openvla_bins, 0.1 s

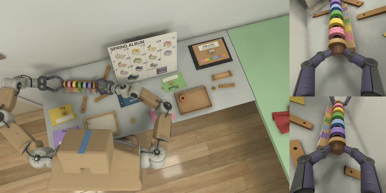R -314 -74 1261, -84 -17 52, 5 -97 -24, 23, tips 0 -21 145, 0 18 145. L -551 -84 1264, 79 -1 61, -6 99 9, 21, tips 0 19 145, 0 -18 145. Base. Camera 1264, 1 -24 -97

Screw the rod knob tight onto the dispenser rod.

128 128 129 95 127 128 16 128 128 128 128 127 128 128 128 128 162 130 127 12 128 129 129 128 127 129 128 128 128
